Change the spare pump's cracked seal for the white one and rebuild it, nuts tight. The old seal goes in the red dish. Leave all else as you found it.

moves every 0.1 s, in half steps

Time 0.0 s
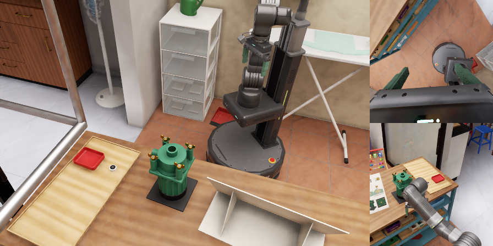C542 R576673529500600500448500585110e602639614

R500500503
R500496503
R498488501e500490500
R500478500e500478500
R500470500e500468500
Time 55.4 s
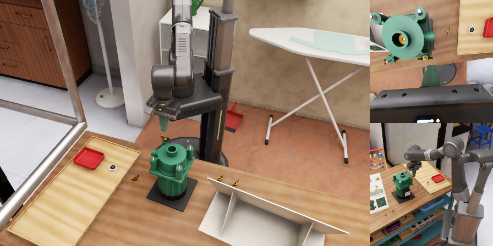C542 R485696456500600500407500538000e499591535

R482520489
R469506478
R476500465
R491500454
R512500456
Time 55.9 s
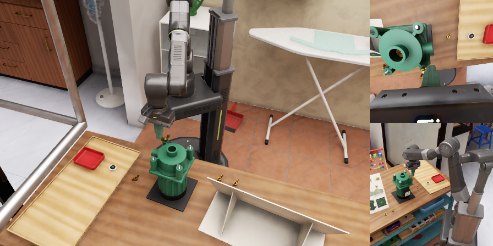C542 R480699448500600500407500538000e497595527

R532498469
R543496487
R546496505
R539498525
R526498541
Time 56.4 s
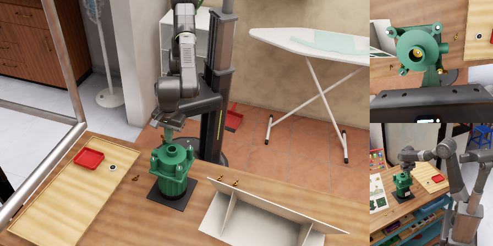C542 R489699445499600500407500538000e501595526

R506498548
R486498548
R468498537
R457498520
R453500498
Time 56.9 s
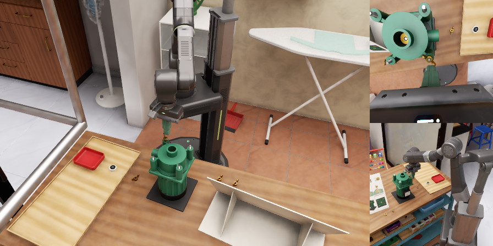C542 R486699455500600499407500538000e500592534

R458500477
R474500462
R492498456
R513498458
R532498469
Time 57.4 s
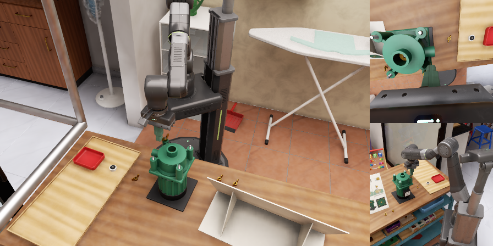C542 R481699446500600500407500538000e498596525

R543498487
R546498505
R540498527
R526498541
R505498549
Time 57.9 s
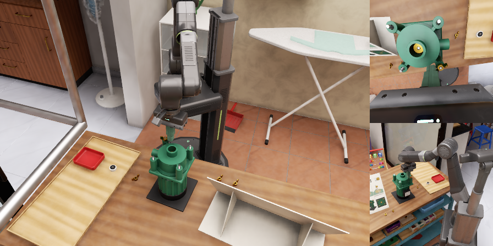C542 R491699448500600500407500538000e502594529

R486498548
R468498534
R456498518
R453500498
R459500479
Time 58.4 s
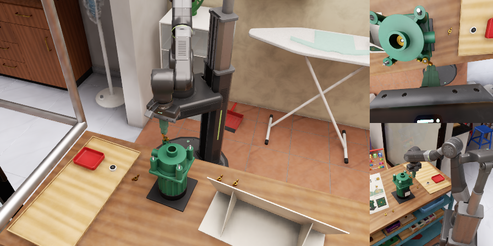C542 R483698455500600500407500538000e499592533

R474500462
R491498454
R513498458
R533498468
R545498486
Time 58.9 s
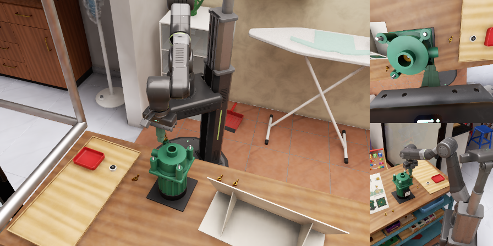C542 R483698444500600500407500538000e499596524

R548498507
R539498528
R524498542
R505498549
R486498548
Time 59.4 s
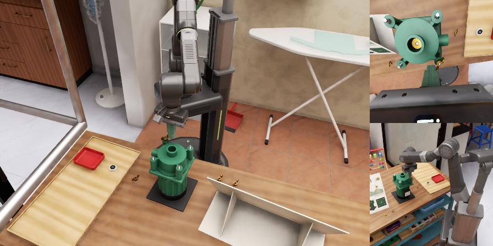C542 R491698451500600499407500538000e502593531

R465498534
R453498518
R453500498
R460500477
R475498461
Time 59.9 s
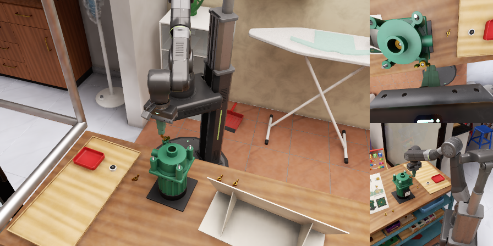C542 R481698453500600500407500538000e498593531

R493498455
R514500459
R532498469
R543498487
R548498507
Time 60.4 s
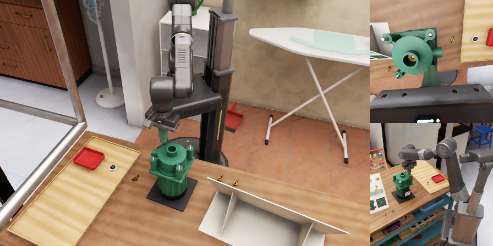C542 R486698444500600500407500538000e500596525

R539498528
R524498542
R505498549
R486498548
R465498534
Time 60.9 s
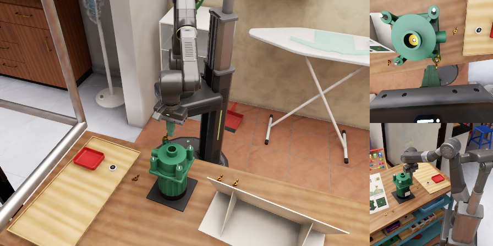C542 R490698453500600499407500537000e501592533

R453498518
R452498496
R460498477
R475500461
R493498458
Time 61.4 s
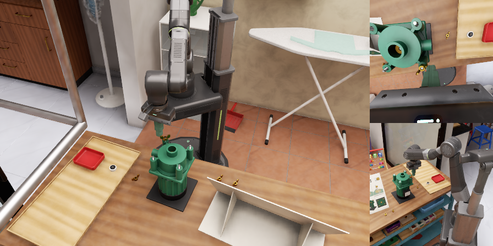C542 R480698450500600500407500538000e497594529

R499486476
R502476499500500500534
R521482514
R540492520
R531496514
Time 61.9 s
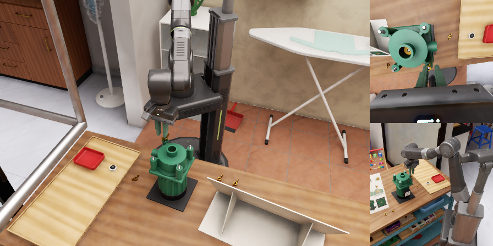C542 R484694449500600500407500538026e499593530

hold
hold
R498500501
hold
hold
R500514503500498500500
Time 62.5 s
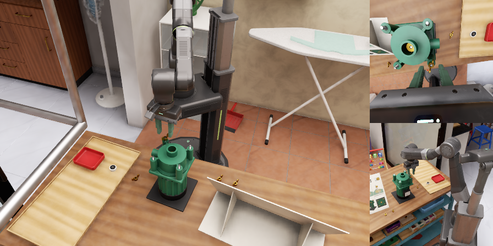C542 R486694449500600500407500538034e500593531

R500528503500496500500
R500528500500494500500
R500522503500494500500
R500512503
hold
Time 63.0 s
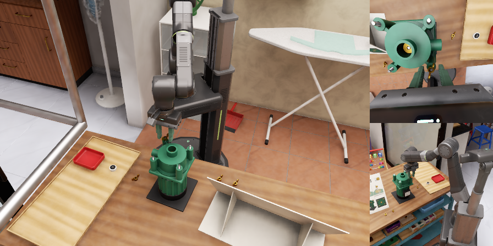C542 R486701449500600500406500534034e500594528

hold
R500498503500498500466
hold
hold
hold
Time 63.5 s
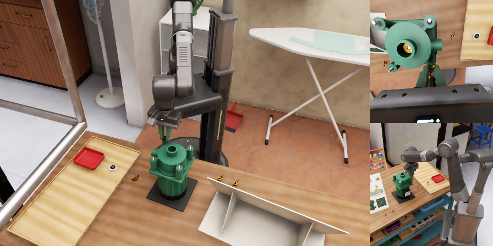C542 R486701450500600500406500533014e500594528

hold
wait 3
R498494501
R498490501
hold
R501496502
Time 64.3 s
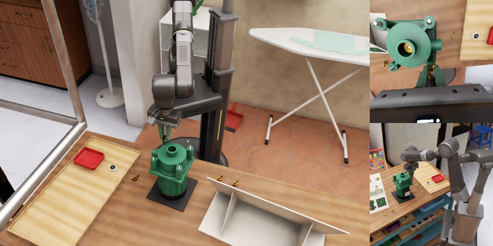C542 R486700449500600500406500533014e500594528

hold
hold
R498488501
R495474504
R475462514
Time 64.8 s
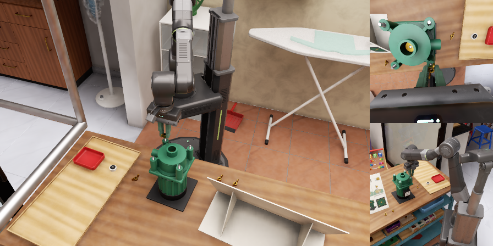C542 R485696450500600500406500533014e499594530

R449462526500502500500
R429484536
R419516539500502500500
R425548534
R440572530500502500500
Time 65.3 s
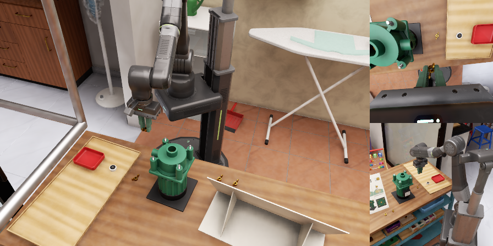C542 R466700459501600500406501534014e493592533

R458588521
R474594515500502503500
R484598509
R492600506498502501500
R498600504
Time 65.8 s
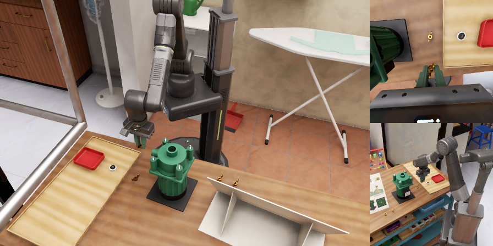C542 R460727461500600500407500536014e488599520

R500600503500502500500
R501598502
R500594503499502498500
R500578503
R500560503498502501500
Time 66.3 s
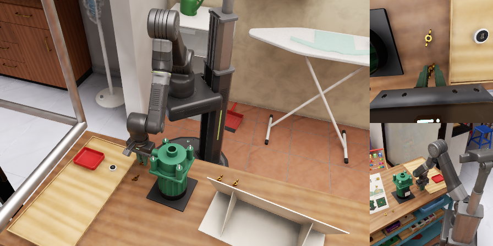C542 R460752461501600500407500538014e484613502

R501540502
R501524502
hold
hold
R501500502500500500520
R501496502
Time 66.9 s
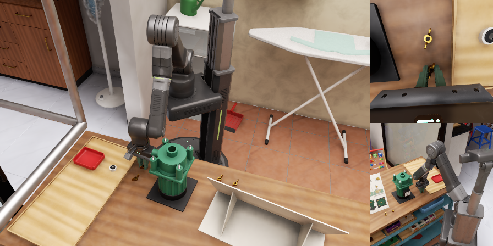C542 R460757461500600500407500538014e484617498

R501476502
R500452503500500500538
R500430503
R501416502
R501406502
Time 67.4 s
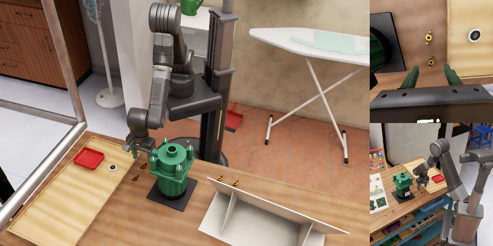C542 R460743461500600500407500538060e486608508

R501400502
R500398500
R503398500
R506398495
R514400489
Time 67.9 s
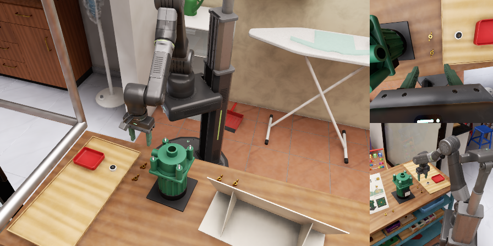C542 R461715461500600500407500538060e489596526

R526406481
R537416469
R550432457
R563450447
R571470441
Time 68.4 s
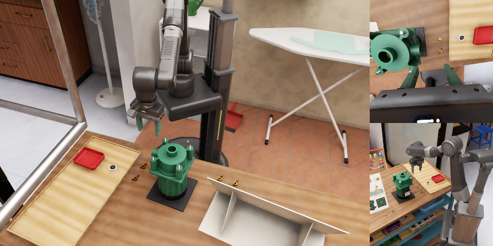C542 R473694450499600500408499538060e495593530

R573486437
R570496440
R565500446499500498500
R548502461
R530504477
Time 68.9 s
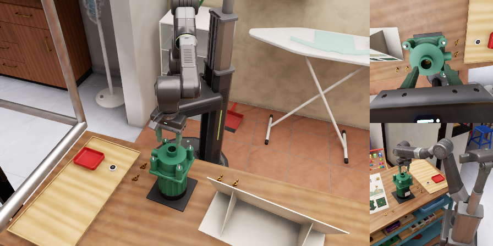C542 R491692435500600500408500538060e502599520

R513502490
hold
hold
R500520503
R500542503
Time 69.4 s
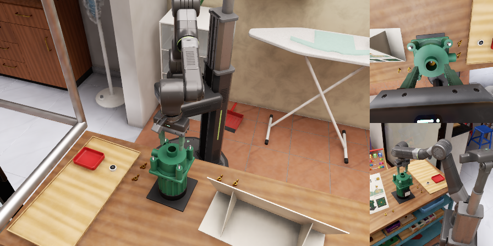C542 R493694433500600500408500538060e502600518

R500544500
R498534501
R500518503
hold
hold
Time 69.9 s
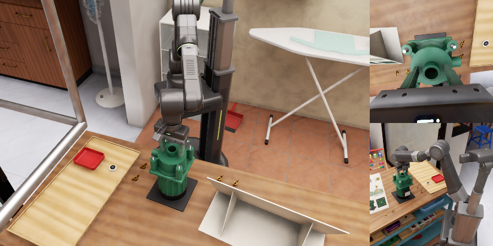C542 R493702433500600500408500538060e503602515

R500498503500500500460
R500498503500500500460
R500500503500500500460
hold
R498498501500500500460
R498498501500500500490
R498498501500500500490
R498498501500500500490
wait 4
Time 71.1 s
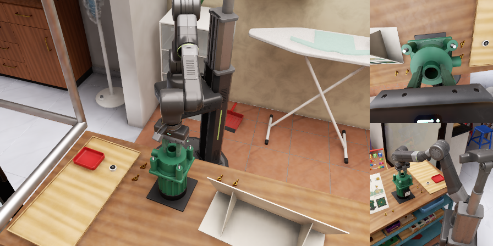C542 R493702433500600500408500538040e503602515

R498476501
R498454501
R501434502
R501420502
R500420503
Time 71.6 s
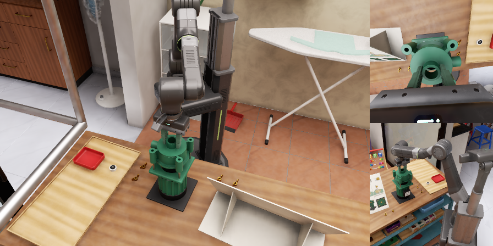C542 R493689433500600501408500538040e502599519

R494430502
R470450500
R439468499
R418482497
R410490497
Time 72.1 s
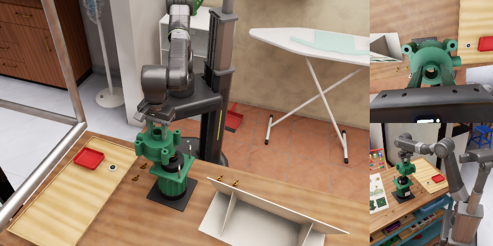C542 R478681432500600500407500538040e498598521

R410492497
R412492499
R419490499
R430490500
R450490500
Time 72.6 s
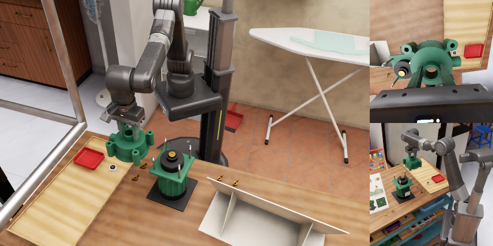C542 R456681431500600500408500538040e488601516

R468490501
R487492502
hold
R502490503
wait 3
R504490505
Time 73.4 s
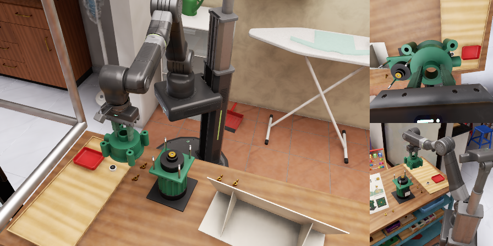C542 R453681431500600500408500538040e486602515

hold
hold
R501490504
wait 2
R480490503
R454490499
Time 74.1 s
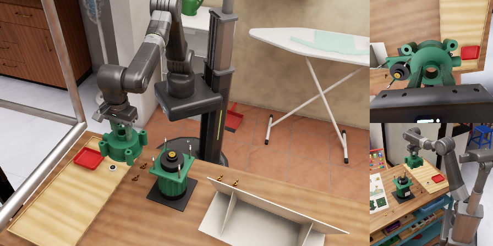C542 R450681431500600500407500538040e486602515

R429490499
R412490499
R402492499
R402492499
R402490499498500501500
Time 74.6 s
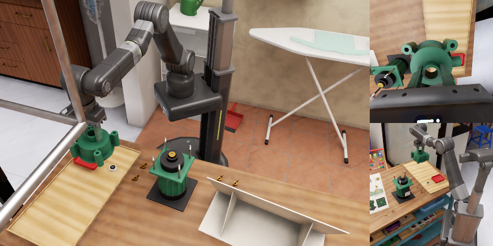C542 R424681430501600500407500538040e474609509

R402490499
R402496499
R403508498
R412526499
R423546501
